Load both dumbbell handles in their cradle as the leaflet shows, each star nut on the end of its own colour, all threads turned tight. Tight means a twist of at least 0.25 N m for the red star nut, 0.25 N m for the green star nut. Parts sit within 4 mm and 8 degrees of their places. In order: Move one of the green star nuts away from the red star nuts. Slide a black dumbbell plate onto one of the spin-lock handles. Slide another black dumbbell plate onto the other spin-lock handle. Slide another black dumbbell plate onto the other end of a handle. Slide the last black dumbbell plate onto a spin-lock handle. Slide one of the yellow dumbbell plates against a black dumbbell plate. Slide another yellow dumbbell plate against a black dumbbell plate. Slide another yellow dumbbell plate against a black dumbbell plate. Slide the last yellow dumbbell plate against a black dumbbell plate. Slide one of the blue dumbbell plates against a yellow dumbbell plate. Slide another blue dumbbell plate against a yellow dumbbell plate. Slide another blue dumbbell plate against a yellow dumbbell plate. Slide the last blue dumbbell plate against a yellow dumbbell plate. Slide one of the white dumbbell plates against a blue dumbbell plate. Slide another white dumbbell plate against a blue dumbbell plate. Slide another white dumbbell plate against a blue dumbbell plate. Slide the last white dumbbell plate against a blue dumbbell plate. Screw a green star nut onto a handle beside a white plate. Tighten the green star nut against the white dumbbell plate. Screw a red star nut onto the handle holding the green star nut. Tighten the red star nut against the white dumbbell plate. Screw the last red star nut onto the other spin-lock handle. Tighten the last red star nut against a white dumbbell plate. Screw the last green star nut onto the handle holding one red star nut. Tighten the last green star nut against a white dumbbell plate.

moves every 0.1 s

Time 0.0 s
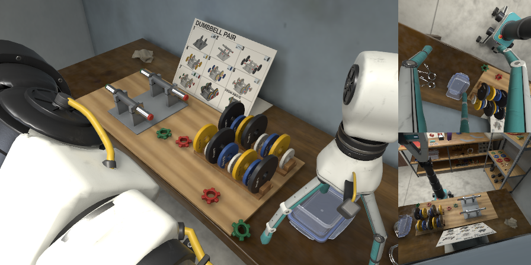C541 R551623328500600500436500577175t500404700i583548700m417548700e534560241

R498499500
R498499500 B500503500
B500509501
B501519503
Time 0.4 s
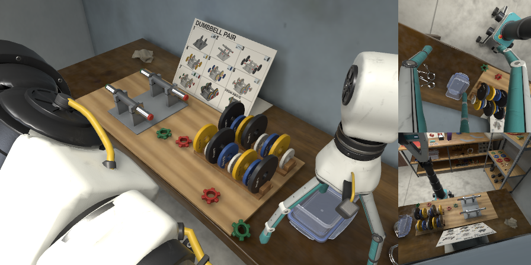C541 R550623329500600500436500577175t500404700i583548700m417548700e533560243

B501530504
B501539505
B501547506
R496497504 B502554508
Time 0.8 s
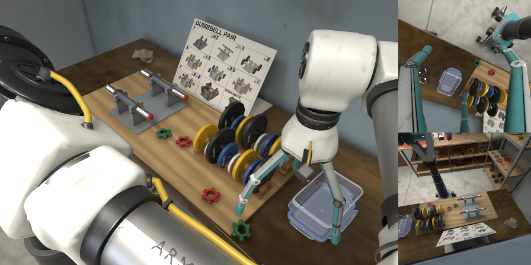C541 R539623345500600500435500576175t500404700i583548700m417548700e526561257

B502560509
B502564509
B502568509
B502570509
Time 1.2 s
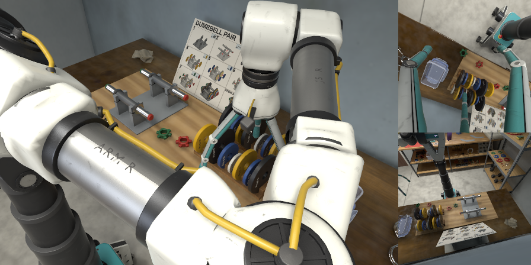C541 R521622370500600500433500574175t500404700i583548700m417548700e511560281

B502571510
B502571510
B502569510
B501565509
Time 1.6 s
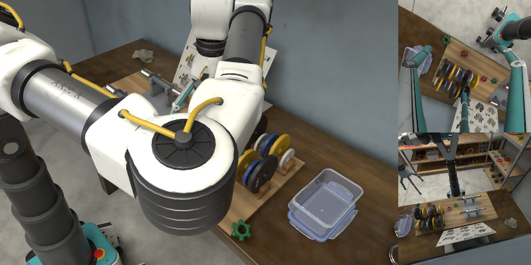C541 R502622396500600500431500572175t500404700i583548700m417548700e494560306

B501560508
B502554507
B502547507
B501539506
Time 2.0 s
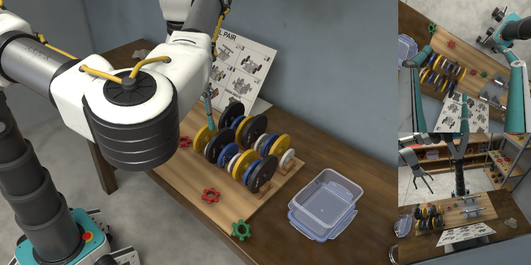C541 R487622415500600500429500570175t500404700i583548700m417548700e479559325

B501530504
B501520503
B500510501
hold
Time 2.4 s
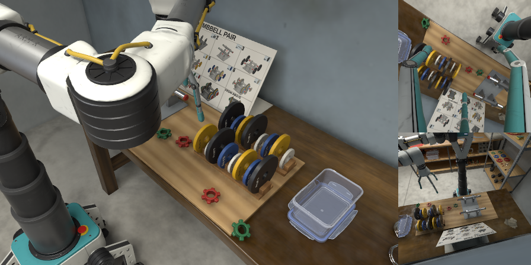C541 R481622421500600500429500570175t500404700i583548700m417548700e473559332

hold
hold
hold
hold
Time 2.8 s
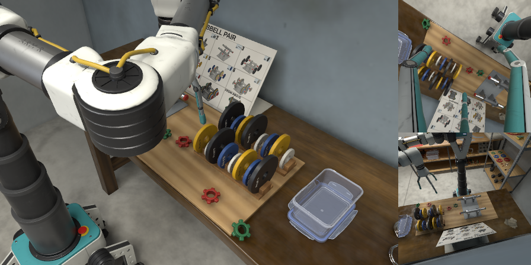C541 R483623420500600500429500570175t500404700i583548700m417548700e473559332

hold
hold
hold
hold
R498500502500499500500
